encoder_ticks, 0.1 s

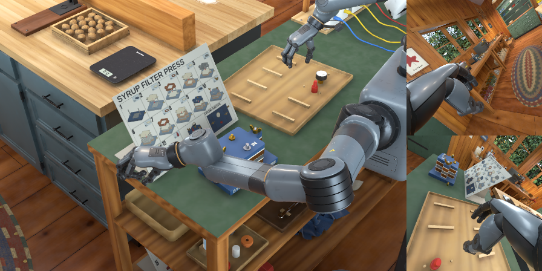R joints 81 98 -95 104 139 -44 -58, 543 -371 144, 0 9 -100, 55 84 7, 59, tips 17 9 123, 27 84 125, 6 84 124, -13 40 67. L joints 95 123 -120 124 12 -41 100, 552 505 269, 38 25 -89, -77 -45 -46, 40, tips 17 -18 124, 26 -75 125, 6 -75 124, -13 -40 66. Torso joints 710. Base. Camera -220 1238 1294, 46 -61 -65, -81 -58 -3
2974,3163,969,3227,3631,1544,1383,59,17,9,123,27,84,125,6,84,124,-13,40,67,3131,3443,678,3463,2188,1577,3191,40,17,-18,124,26,-75,125,6,-75,124,-13,-40,66,710,0,0,2048

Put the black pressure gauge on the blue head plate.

2885,3223,1039,3200,3638,1492,1319,59,16,9,123,27,84,125,6,84,124,-13,40,67,3131,3444,677,3462,2188,1580,3190,40,17,-18,124,26,-75,125,6,-75,124,-13,-40,66,710,0,0,2048
